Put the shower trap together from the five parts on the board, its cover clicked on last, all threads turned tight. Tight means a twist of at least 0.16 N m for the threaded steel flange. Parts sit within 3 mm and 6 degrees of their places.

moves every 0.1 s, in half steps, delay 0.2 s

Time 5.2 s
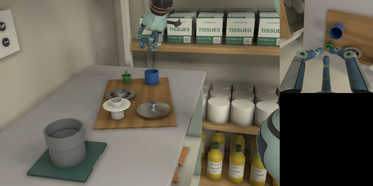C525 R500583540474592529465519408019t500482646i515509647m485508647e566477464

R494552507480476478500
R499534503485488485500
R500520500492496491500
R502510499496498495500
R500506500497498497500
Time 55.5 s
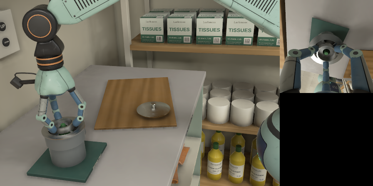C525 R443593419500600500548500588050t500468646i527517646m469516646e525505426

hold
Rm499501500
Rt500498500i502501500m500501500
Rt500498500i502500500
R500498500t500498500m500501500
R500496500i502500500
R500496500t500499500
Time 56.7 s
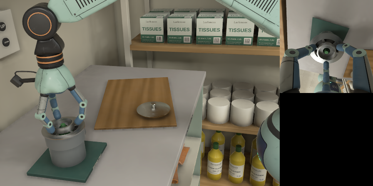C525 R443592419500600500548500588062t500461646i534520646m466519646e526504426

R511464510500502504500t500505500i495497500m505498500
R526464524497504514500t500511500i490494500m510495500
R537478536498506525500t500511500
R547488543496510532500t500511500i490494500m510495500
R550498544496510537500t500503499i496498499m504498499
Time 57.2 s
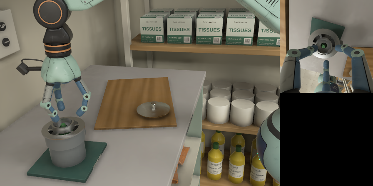C525 R446586423492600499549505587048t500468646i528516646m472516646e531497428

R550506546498510540500t500513495i483491493m516490493
R551510548499512544500t500502499i496498499m503498499
R555514550499512548500t500512496i485491493m515491493
R558516553500512550500t500497503i505503504m495503504
R560520557503516547500t500504499i494496498m506497498
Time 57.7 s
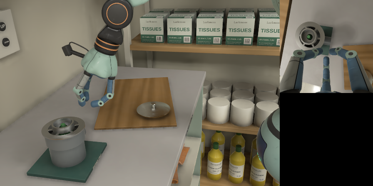C525 R458586433459591499552524582019t500481643i514509643m485508643e553477434

R564520562502516540500t500494504i508505505m492505505
R569520568501518513500t500496502
R570518572498520481500
R568518571494520457500
R564518568489520439500
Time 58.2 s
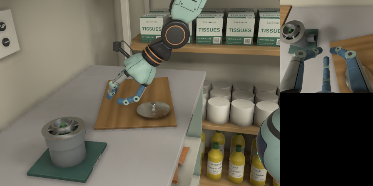C525 R477592451433573509553540574026t500478646i517510646m482510646e563472438

R559516566485520435500
R558516569481520436500
R557520565482520443500
R551524556484520453500
R535526539491514469500
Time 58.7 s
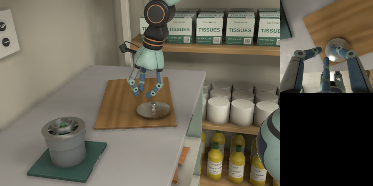C525 R496597469480598506580513558029t500477647i519511647m481511647e565472444

R518524521495508485500
R508518508
R503510501
R500504500
hold
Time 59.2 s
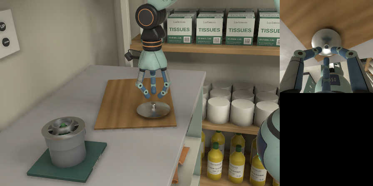C525 R504603477500600500587501550029t500477647i519511647m481511647e557477451

hold
hold
R498512501
R496524502
R496528502
R496528502i499499500m501500500
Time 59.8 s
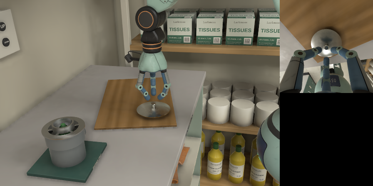C525 R503605477500600500587500550029t500477647i519511647m481511647e556478451

R498526501t500506498i492495497m508495497
R500522500t500505500i496497500m504497500
R502512499i496498500m504498500
R500504500t500503501i498499501m502499501
R500500500t500504500i496498500m503498500
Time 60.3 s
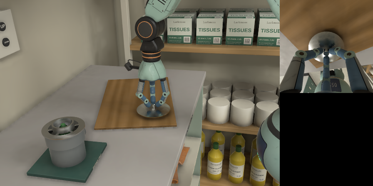C525 R503612477500600500587500550018t500482646i514508646m485508646e552481453

Rt500505500i496497500m504498500
Rt500504498i495497497m505497497
Rt500513493i483490489m517490489
R500500500t500522486i472484478m527484479
Rt500525484i470483475m530483476
R500496500t500521488i474484480m526485481
R500480500t500516491i479487485m520488486
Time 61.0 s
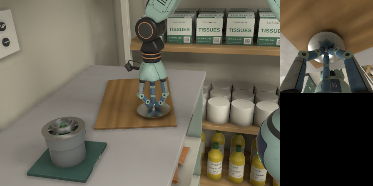C525 R503612477500600500587500550012t500486646i512507646m488507645e552482453

R497460497500498500500
R487438486500494500500
R473422473500490500500t500518490i477486484m522487485
R455426456499484498500t500520488i475484481m525486482
R442442442499480498500t500522486i472483478m527484479
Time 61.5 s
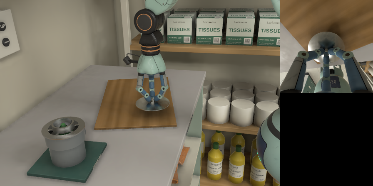C525 R502604476500600500586500552012t500486646i512507646m488507645e556478451

R432460434498478501500t500523485i471482476m529484477
R428472429498476501500
R427482427498478501500t500523486
R426484425498478501500
R426484425498480501500
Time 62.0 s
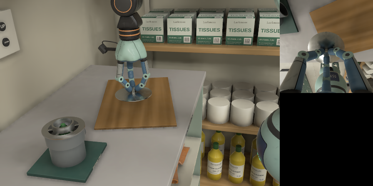C525 R486589461500600500575500566011t500486645i512507646m489507645e555477443

R426482425498480501500
R427484427500482500500
R425484428500482500500
R425484428498484501500
R428484429499486503500
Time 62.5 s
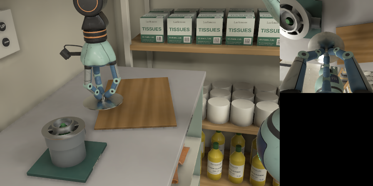C525 R467585442500600499562500578011t500486645i512507646m489507645e543485436

R435488435501488502500
R445492443500490500500
R461500460500492500500
R478508479
R492510491499498503500
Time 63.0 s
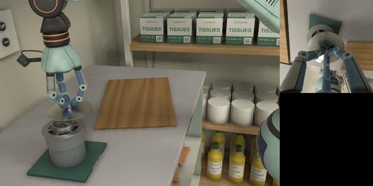C525 R446581422501600500550499586011t500486645i512507646m489507645e530498428

R497508497
hold
hold
hold
R502502499
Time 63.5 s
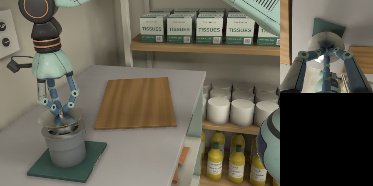C525 R443583419500600500548500588011t500486645i512507646m489507645e527502426

R502506499503500501500
R501510497505500502500
R501512497
R502512499
R500510500m528483478
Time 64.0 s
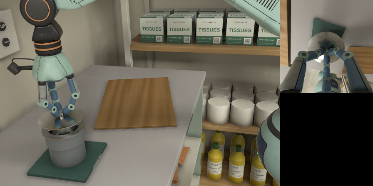C525 R443585419499600502548499588011t500486645i512507646m489507645e528501426

R500510500
R500512500
R500512500
R500500500
hold
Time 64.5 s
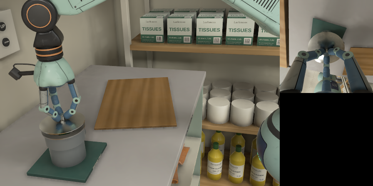C525 R443587419499600502548498588011t500486645i512507646m489507645e527502425

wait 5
R500506500
R500512500
R500518500
R500524500
R500526500
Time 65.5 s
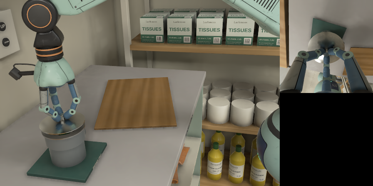C525 R443588419499600502548499588011t500486645i512507646m489507645e527502425

R500528500
R500528500
R500526500
R500518500
R500508500
R500500500
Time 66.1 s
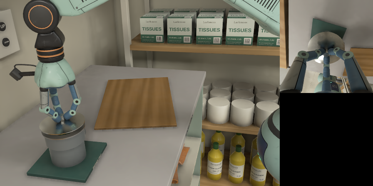C525 R443588419498600502548499588011t500487645i512507645m489507645e527502426

R500496500
R500494500
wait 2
R500498500t500512494i484490490m516491490
R500500500t500500499i499500500m501500500
Rt500498500i502501500m498501500
R500496500t500500499i500500499m500500499
